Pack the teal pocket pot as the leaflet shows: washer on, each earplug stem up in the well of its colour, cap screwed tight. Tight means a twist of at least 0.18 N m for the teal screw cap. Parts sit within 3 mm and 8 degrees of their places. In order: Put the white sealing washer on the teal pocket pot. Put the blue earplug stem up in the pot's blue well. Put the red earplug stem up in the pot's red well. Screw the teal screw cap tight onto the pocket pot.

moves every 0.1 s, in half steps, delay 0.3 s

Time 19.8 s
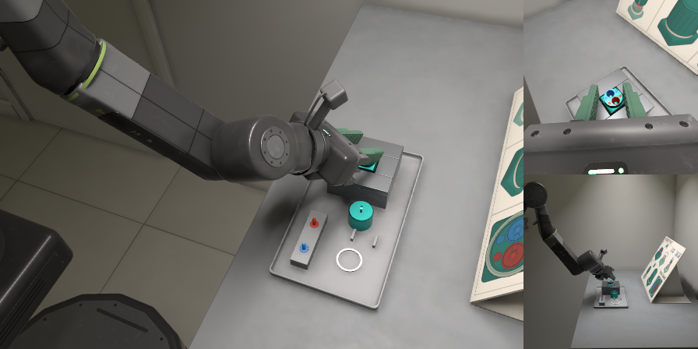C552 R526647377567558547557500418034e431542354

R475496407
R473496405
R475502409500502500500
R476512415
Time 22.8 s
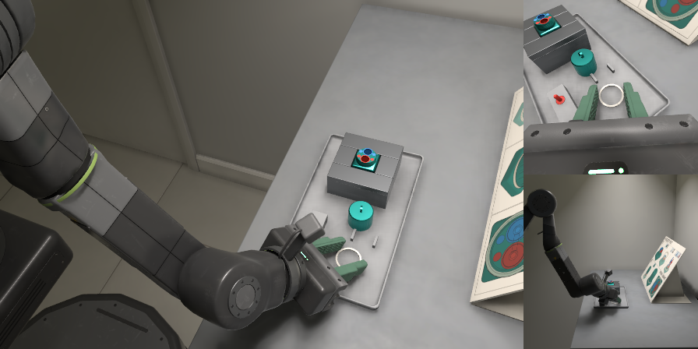C552 R517661340567558546556500417036e436548330

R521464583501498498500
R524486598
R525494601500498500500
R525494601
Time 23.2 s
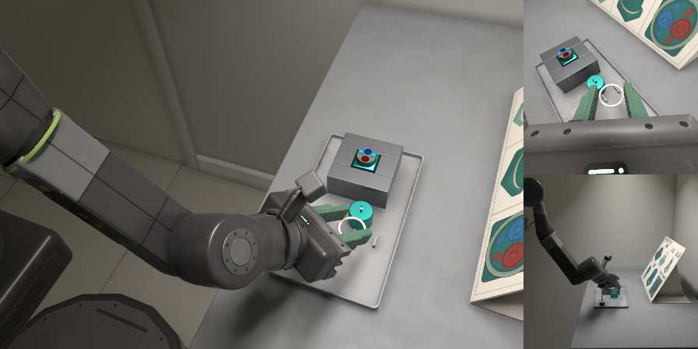C552 R518646346567558545556500417036e427539335

R521498593
R512510564498498499500
R506520532
R501514508
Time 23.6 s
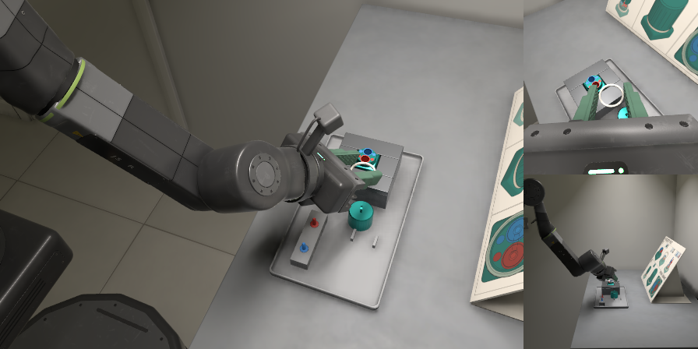C552 R524644368567558547557501418036e429539348

R499504502
hold
hold
R497502500
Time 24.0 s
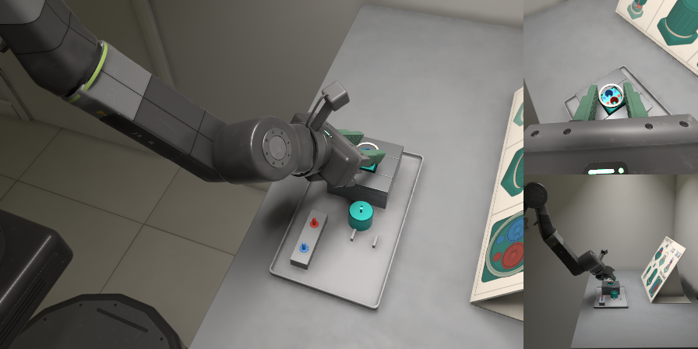C552 R527647377566558547558500418036e431542353

R497506500
R499510502
R499512502
R498512499
R498510499
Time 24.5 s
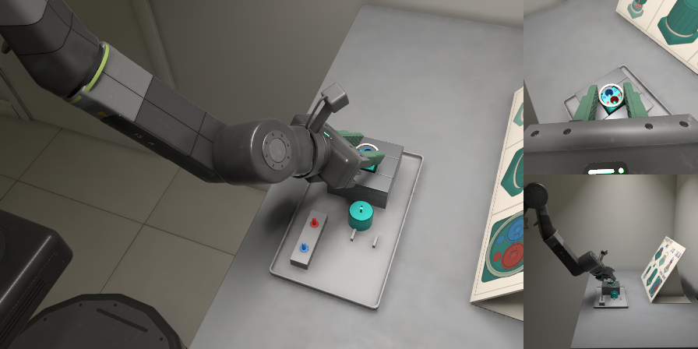C552 R527648377566558547558500418036e432542354

hold
R497500500
hold
hold
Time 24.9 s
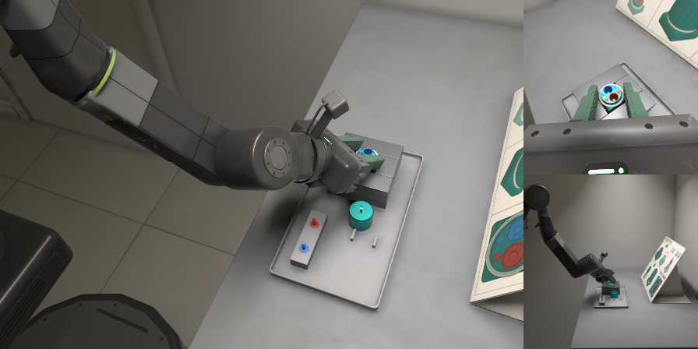C552 R527651377566558547558500418036e434544354

R497498500500500500508
hold
hold
R498500499
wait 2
R497494500
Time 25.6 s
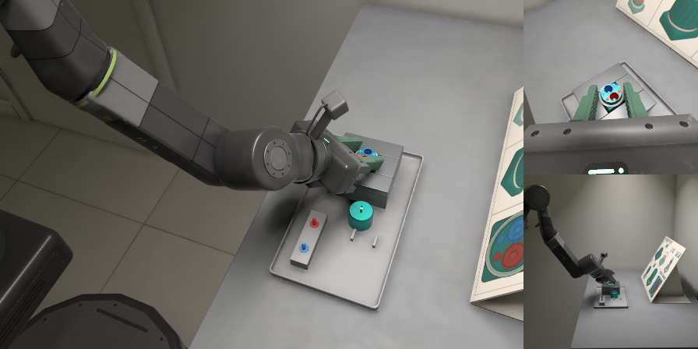C552 R527651377566558547558500418036e434544354

R497476500
R495458496
R481456478
R465466459
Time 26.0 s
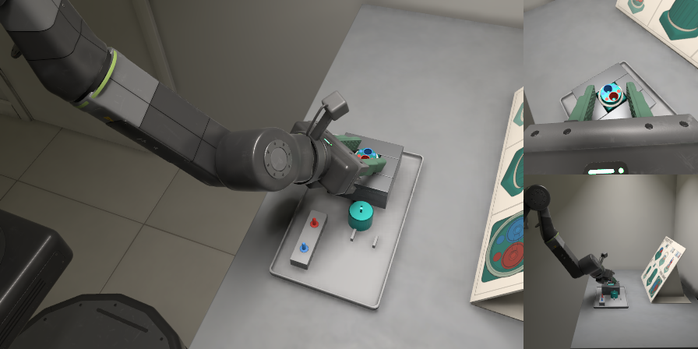C552 R527651377566558547558500418044e434544354

R453484440
R444502428
R440510423
R440512426
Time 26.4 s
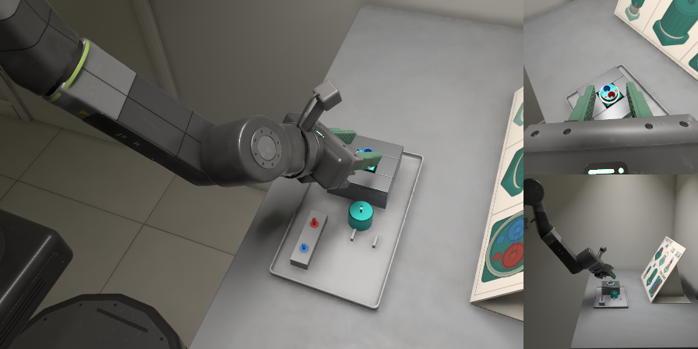C552 R523643372566558547558500418044e427538350

R442518427
R446528432
R460540450
R476550472
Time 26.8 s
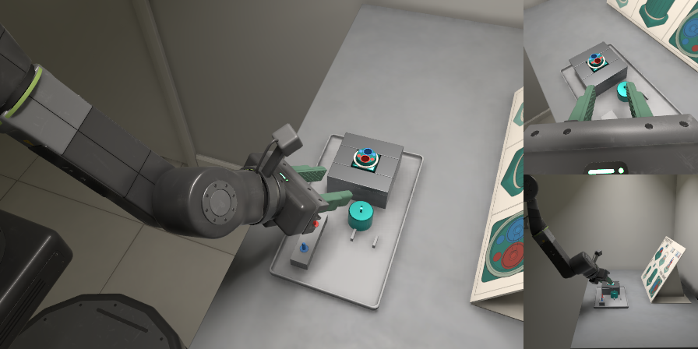C552 R510644356567558547558500418044e422535341

R488544489
R494530495
R497514500
hold
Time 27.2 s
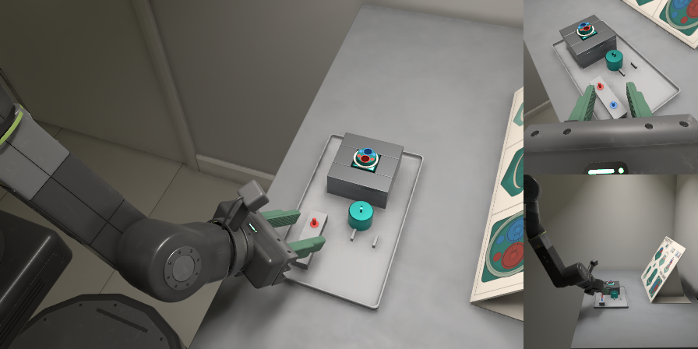C552 R501653344566558547558500418044e424538333

hold
hold
hold
hold
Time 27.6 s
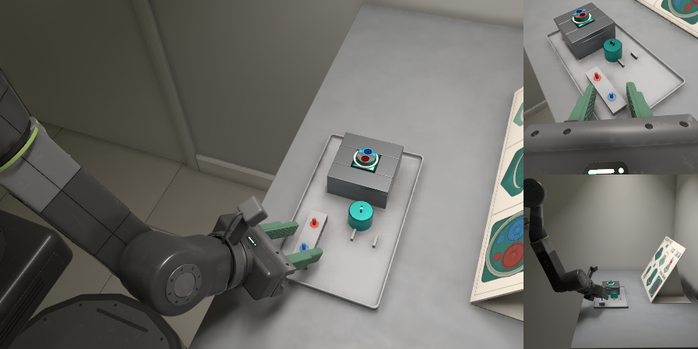C552 R501657344566558547558500418044e427540332

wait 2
R499498502500500500460
R499498502500500500460
R500498500500500500460
R500500500500500500466
R499500502
hold
R499490502
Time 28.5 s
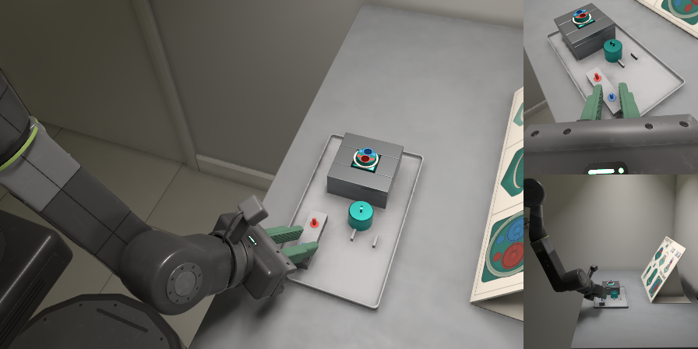C552 R501657344566558547558500418012e427540332

R499474502
R497452500
R499432502
R510428517
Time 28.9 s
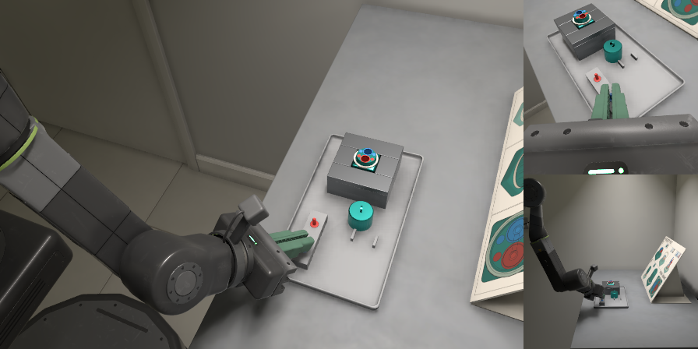C552 R501657344566558547558500418004e427540332

R529442541
R545462563
R556482576
R558494580
